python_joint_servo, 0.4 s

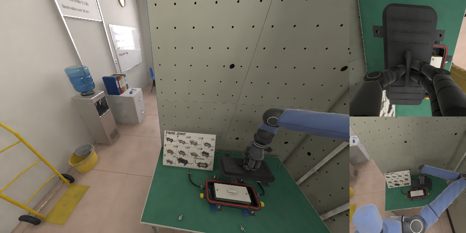R joints 99 60 -112 117 -75 -4 -34, 638 -384 253, 1 -1 -100, -100 -2 -1, 7, tips 0 -15 176, 15 15 178, -15 15 178. Torso joints 890. Base. Camera 144 3 923, 81 12 -57, 14 -99 -1
arm.servo_j([1.725, 1.042, -1.962, 2.050, -1.309, -0.065, -0.600])
arm.gripper.move(0.007)
arm.move_thumb(0.000, -0.015, 0.176)
arm.move_index(0.015, 0.015, 0.178)
arm.move_middle(-0.015, 0.015, 0.178)
torso.move(0.890)
base.move(0.000, 0.000, 0.000)

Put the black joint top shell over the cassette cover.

arm.servo_j([1.816, 0.992, -2.043, 2.248, -1.282, -0.062, -0.362])
arm.gripper.move(0.000)
arm.move_thumb(0.000, 0.012, 0.161)
arm.move_index(0.015, -0.007, 0.167)
arm.move_middle(-0.015, -0.008, 0.167)
torso.move(0.888)
